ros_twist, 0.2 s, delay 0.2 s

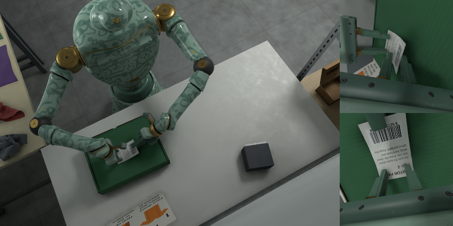R 518 -247 898, 2 20 -98, 100 -5 0, 37. L 518 -152 916, -3 -84 -55, 3 55 -84, 18. Base. Camera 938 -119 2210, -35 13 -93, 46 89 -5

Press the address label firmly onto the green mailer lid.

right_twist: {linear: {x: 0.000, y: 0.000, z: 0.000}, angular: {x: 0.00, y: 0.00, z: 0.00}}
right_gripper: {position: 0.037}
left_twist: {linear: {x: 0.004, y: 0.047, z: 0.034}, angular: {x: 0.00, y: 0.00, z: 0.00}}
left_gripper: {position: 0.026}
cmd_vel: {linear: {x: 0.000, y: 0.000}, angular: {z: 0.00}}
